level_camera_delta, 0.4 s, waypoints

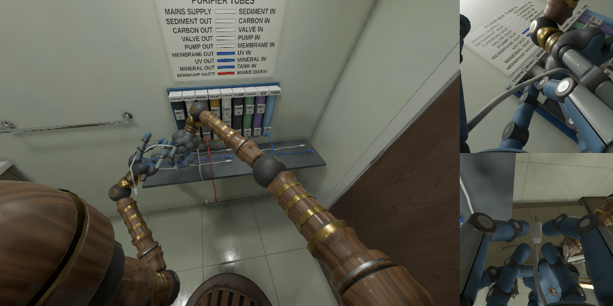R -270 576 524, -46 80 -38, -32 -55 -78, 30, tips 0 -26 177, 25 0 176, 0 24 177, -25 0 177. L -304 450 532, 62 -50 61, 78 34 -52, 0, tips 0 7 180, 116 0 177, 1 -5 182, -115 0 177. Base. Head 15 44. Camera 1585, 0 70 72, 100 0 0

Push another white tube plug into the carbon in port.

R493502497502499496490t500503501i499500503m500498502r502500502 L500500500500500500500t500476484i500500500m499537475r500500499 B500500500 E499500
